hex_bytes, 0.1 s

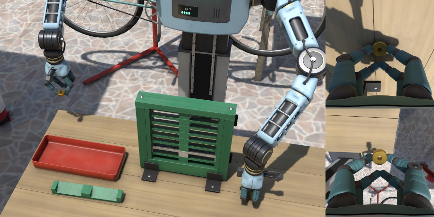R -390 1075 1227, 1 100 1, -99 1 16, 23, tips 19 -20 130, 19 19 131, -19 7 127, -19 -5 127. L 265 1209 842, 0 100 0, -21 0 -98, 23, tips 19 19 131, 19 -20 131, -19 -5 127, -19 6 127. Base. Camera 1987, -1 69 72, 100 2 0

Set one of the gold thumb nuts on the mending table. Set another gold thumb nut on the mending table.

80780893C800800800EDE800800800800800800800800800800800800800800800800800800EC1800800800800800800800800800800800800800800800
